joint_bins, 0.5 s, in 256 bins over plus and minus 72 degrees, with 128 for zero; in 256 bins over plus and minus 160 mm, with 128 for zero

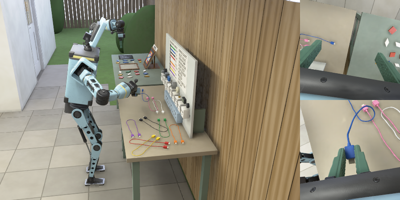R joints 61 63 -59 115 -80 51 -41, 431 -186 141, 18 72 -67, 97 -23 1, 19. L joints 1 129 41 106 -45 99 -142, 336 328 462, 0 0 -100, 0 100 0, 110. Torso joints 500. Base. Camera 254 -2586 1160, 12 91 -41, 99 -13 0

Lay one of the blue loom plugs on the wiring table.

110 137 128 116 140 122 96 0 128 128 128 128 128 128 128 255 128 128 128 128
